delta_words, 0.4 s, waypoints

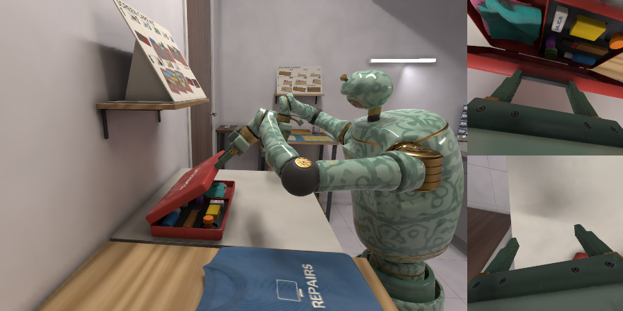R 209 262 1235, -19 98 4, 29 9 -95, 100. L -45 242 880, -72 69 7, -10 0 -100, 80. Base. Camera 427, 0 24 97, 100 -1 0

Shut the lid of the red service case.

R right 0 L right 38 down 74 near 3 tipnear 1 tipright 11 close 10 B500500500
